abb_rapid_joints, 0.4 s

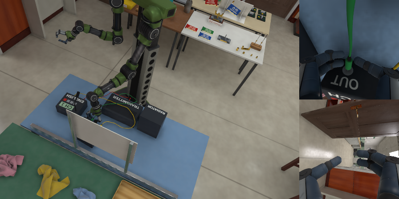R joints 26 -10 125 0 -80 -1, 528 -433 287, 87 -41 -26, 24 -11 96, 32, tips 0 -25 129, 12 24 131, -12 24 131. L joints 5 18 64 -33 -83 -60, 602 311 25, 28 -5 -96, -40 90 -17, 20, tips 0 19 129, 12 -18 130, -12 -18 130. Torso joints 738. Base. Camera 1024 1222 1631, -47 -41 -78, -79 59 16
T_ROB_R: MoveAbsJ [25.8,-10.2,125.2,0.5,-80.1,-0.6], vmax, fine, tool0;
T_ROB_R: g_MoveTo 31.9;
T_ROB_R: Set_thumb [0.0,-25.1,129.0];
T_ROB_R: Set_index [11.5,23.9,130.5];
T_ROB_R: Set_middle [-11.5,23.9,130.7];
T_ROB_L: MoveAbsJ [4.5,18.1,64.2,-33.0,-83.1,-60.4], vmax, fine, tool0;
T_ROB_L: g_MoveTo 20.5;
T_ROB_L: Set_thumb [0.0,19.1,128.9];
T_ROB_L: Set_index [11.5,-18.4,130.4];
T_ROB_L: Set_middle [-11.5,-18.4,130.4];
Set_torso [737.9];
Set_base [0.0,0.0,0.0];

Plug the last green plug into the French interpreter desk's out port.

T_ROB_R: Set_thumb [0.0,-25.4,128.9];
T_ROB_R: Set_index [11.5,23.2,130.4];
T_ROB_R: Set_middle [-11.5,23.1,130.5];
T_ROB_L: MoveAbsJ [4.5,17.8,64.9,-32.5,-83.7,-60.2], vmax, fine, tool0;
T_ROB_L: g_MoveTo 20.7;
T_ROB_L: Set_thumb [0.0,19.0,128.9];
T_ROB_L: Set_index [11.5,-17.8,130.2];
T_ROB_L: Set_middle [-11.5,-18.6,130.4];
Set_base [0.0,-0.2,0.0];
